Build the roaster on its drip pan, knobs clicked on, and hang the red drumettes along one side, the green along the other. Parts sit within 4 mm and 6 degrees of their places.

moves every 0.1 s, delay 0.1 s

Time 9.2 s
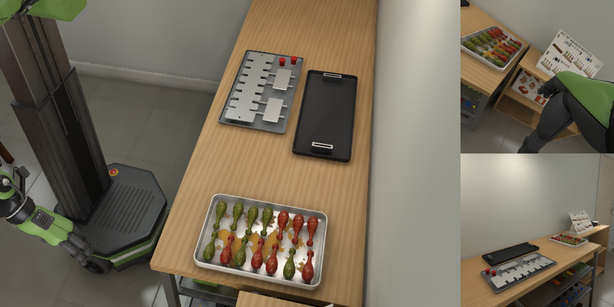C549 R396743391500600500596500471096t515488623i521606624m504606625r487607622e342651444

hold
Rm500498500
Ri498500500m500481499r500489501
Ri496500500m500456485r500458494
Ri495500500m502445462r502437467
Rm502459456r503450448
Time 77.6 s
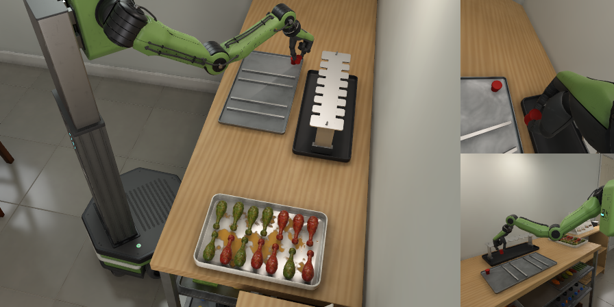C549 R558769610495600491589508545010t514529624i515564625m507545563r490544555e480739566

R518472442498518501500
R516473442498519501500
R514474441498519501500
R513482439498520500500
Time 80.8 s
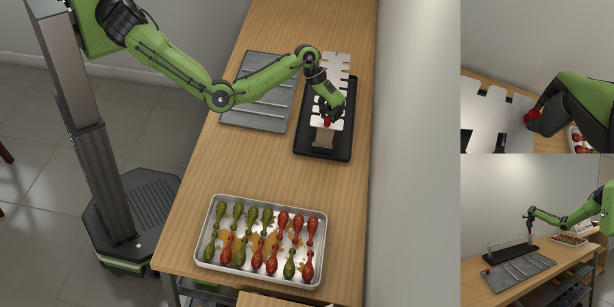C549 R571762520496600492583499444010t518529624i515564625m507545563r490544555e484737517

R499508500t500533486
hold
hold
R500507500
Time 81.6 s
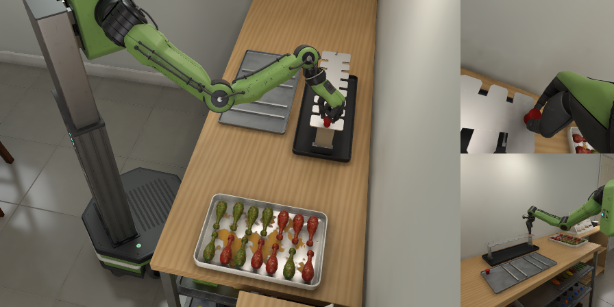C549 R571762520496600492583499444010t517529624i518564626m507545563r490544555e484737517

Rt500499500i499501500
Rt501498500i495504500
Rt502498500i499505500
Rt501497500i498505500
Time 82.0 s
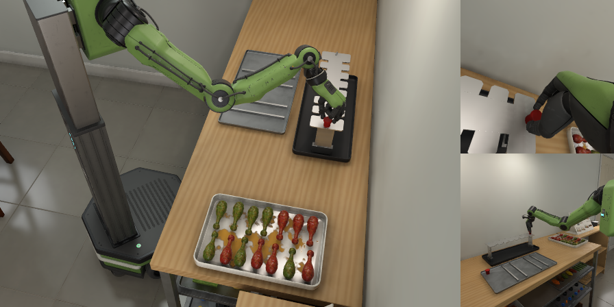C549 R571763520496600492583499445014t517526625i517566626m507545563r490544555e484737517

Rt499490500i498509500m500499505r500498504
Rm500498507r500497506
Rt499494500m500499509r500498507
Rt499499500r500499506
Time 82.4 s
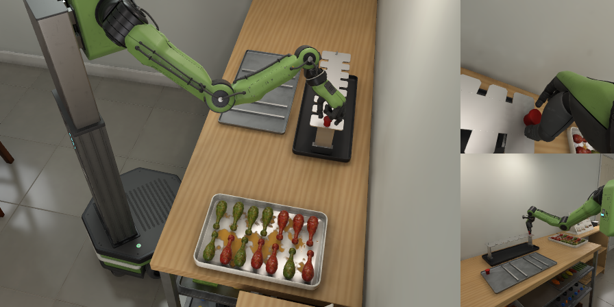C549 R571763520496600492583499445026t516518625i515575626m507543568r490541560e484737517

Rm500501504r500500504
Rr500500503
hold
hold
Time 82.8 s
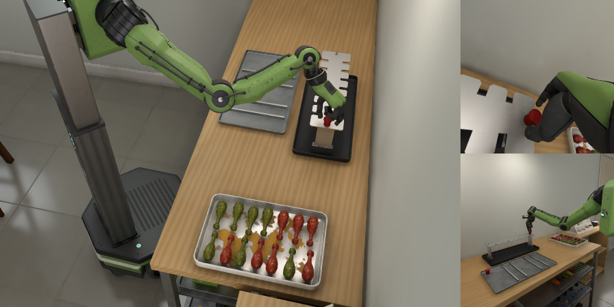C549 R571763520496600492583499445027t515518625i515576626m507544573r490541565e484737517

hold
R500490500m500500501
R500480500
R500476500
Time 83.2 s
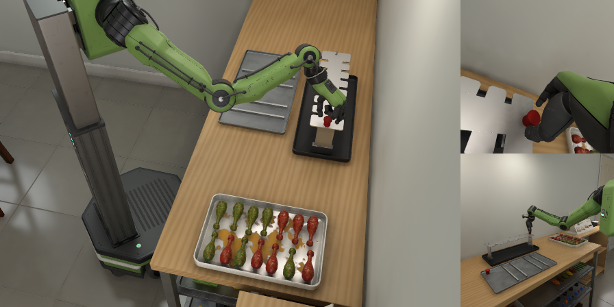C549 R571760520496600492583499445027t515518625i515576626m507544574r490541566e485736517

R499478500
R499486500500500500500
hold
hold
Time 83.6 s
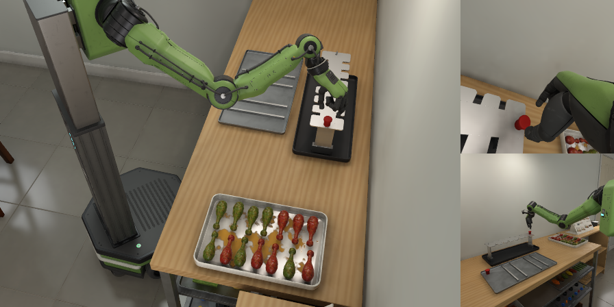C549 R571753520496600491583499444027t515518625i515576626m507544574r490541566e487733518

hold
R500500500
B500500501
R500499500 B500500511
B500500528
R500500502 B500500545
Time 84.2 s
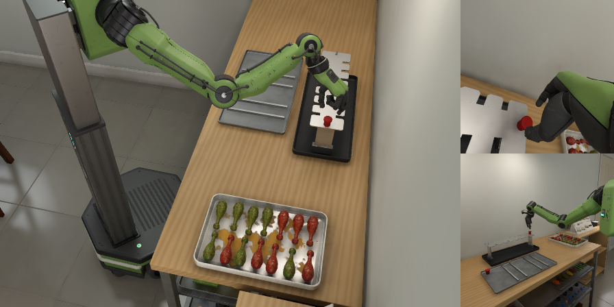C549 R573753526496600492585499447027t515518625i515576626m507544574r490541566e488733521

B500500549
B500500542
B500500524
hold
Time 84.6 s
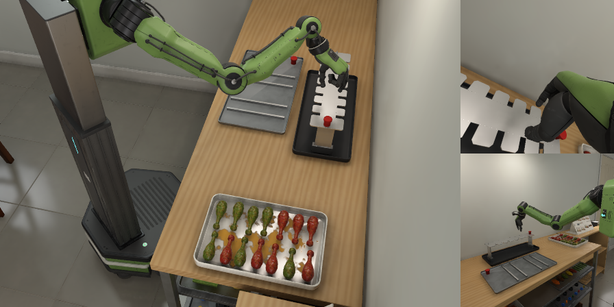C549 R576753551497600491591499458027t515518625i515576626m507544574r490541566e493733535

R500500497
hold
hold
hold
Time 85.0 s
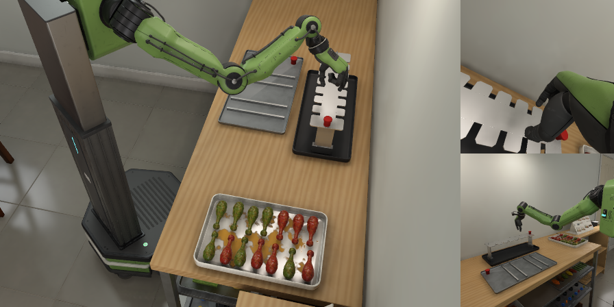C549 R576753549497600491591499458027t515518625i515576626m507544574r490541566e493733534

hold
hold
R500501510500496501500t500501500i500499500
R501502523501491502500
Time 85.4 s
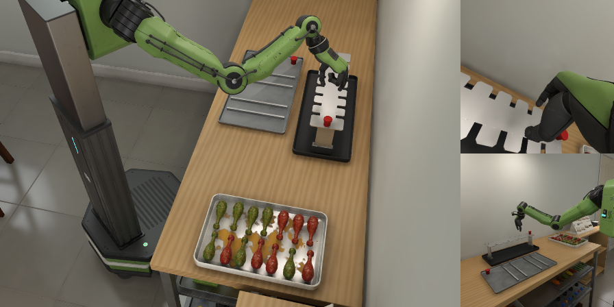C549 R576753549497600491591499458027t515518625i515576626m507544574r490541566e493733534

R501503539501486503500t500501500
R500504550501482504500
R498505558501480504500
R496505562502479503500
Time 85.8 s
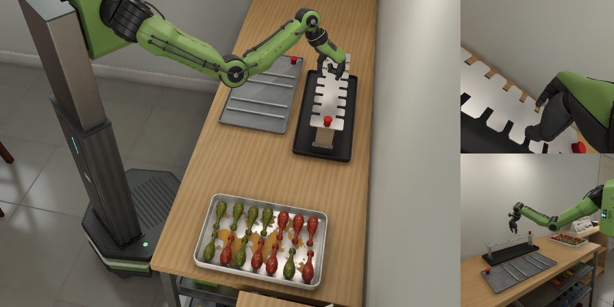C549 R576755567494599491598504479026t515519625i515575626m507544574r490541566e494733543

R493505564501478502500
R491505564501478501500
R489504564502479500500
R487506563502480500500
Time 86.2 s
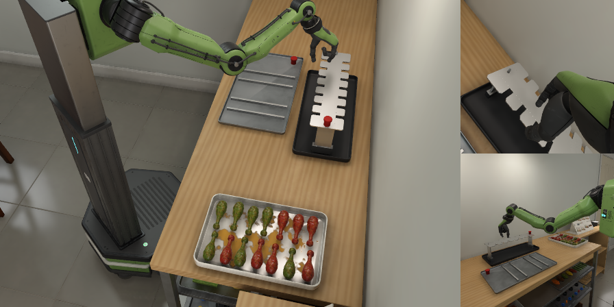C549 R573757594494599491599507512026t515519625i515575626m507544574r490541566e492733559

R485511562502480499500
R483517559501481498500
R482524556502482498500
R481529554502483498500
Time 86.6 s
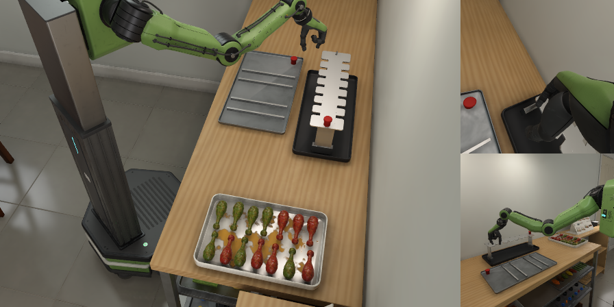C549 R566764622499600492590505543026t515519625i515575626m507544574r490541566e486734575

R481530550502485498500
R482527544502486498500
R485521534501489498500
R488514524501492498500
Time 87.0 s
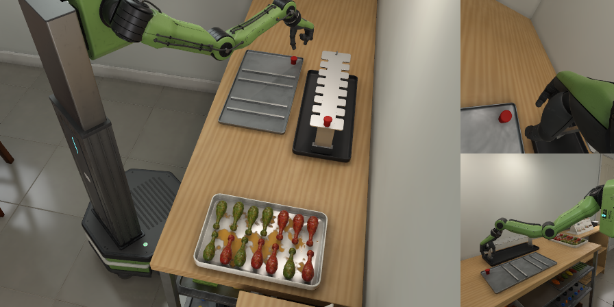C549 R559775639503600493581502559026t515519625i515575626m507544574r490541566e482735582

R493507513
hold
hold
hold
R500510502
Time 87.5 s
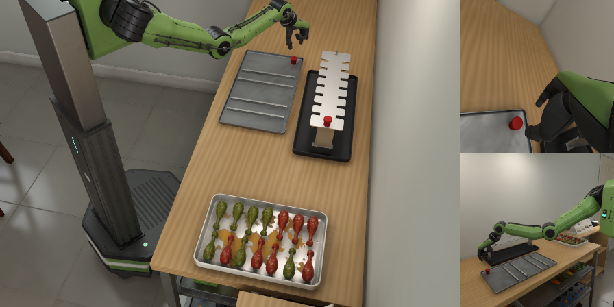C549 R557777644504600494578500563026t515519625i515575626m507544574r490541566e480735585

R500521503
R500530503500499500500
R500533502
R499529501
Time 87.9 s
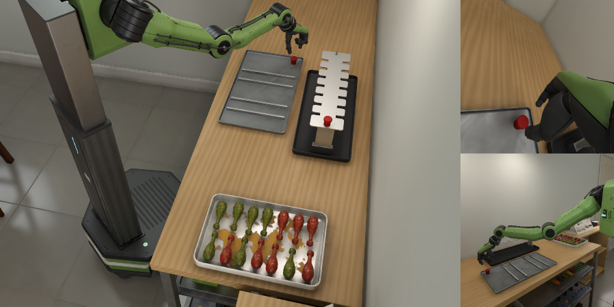C549 R557785645504600494577500563026t515519625i515575626m507544574r490541566e480735586

R499522500
R499512500
hold
hold
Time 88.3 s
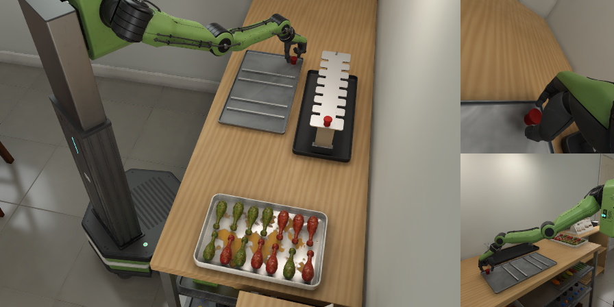C549 R556795645504600494577500564026t515519625i515575626m507544574r490541566e480733587

Rt499505500i500494500
Ri500493500
Rt500505500i500493500
Rt500505500i500493500
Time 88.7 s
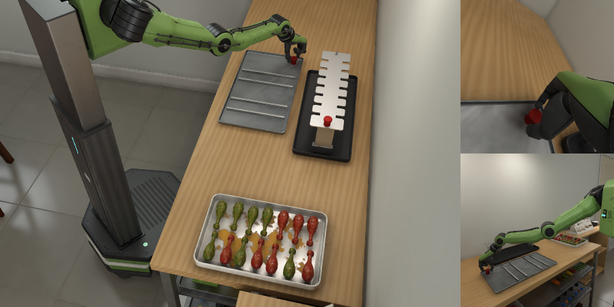C549 R556795645504600495577500564018t515523625i515568626m507544574r490541566e480733586

Rt500505500i500493500
Rt500505500i501493500
Rt501505499i501494499
Rt501512497i502487496m500500497r500500498
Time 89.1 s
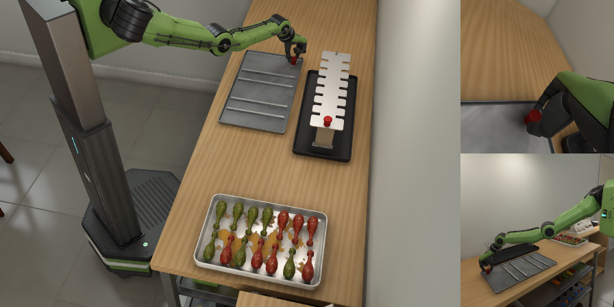C549 R556795645504600495577500564013t515526625i515564627m507544574r490541566e480733586

Rt502520494i503481493r500500497
Rt502522493i503480492m500500497
Rt502524493i504479492m500500497r500500497
R500500500t502523493m500500497r500500497
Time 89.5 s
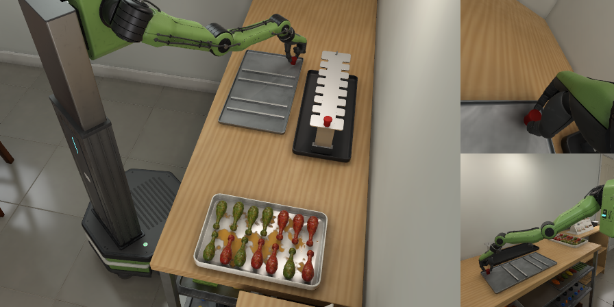C549 R556795645504600495577500564012t515527625i515563626m507544571r490541563e480733586

R500498500t502522493m500500497
R501491500m500500497r500500497
R501482500
R500477500t503522493i502478492m500500497r500501497
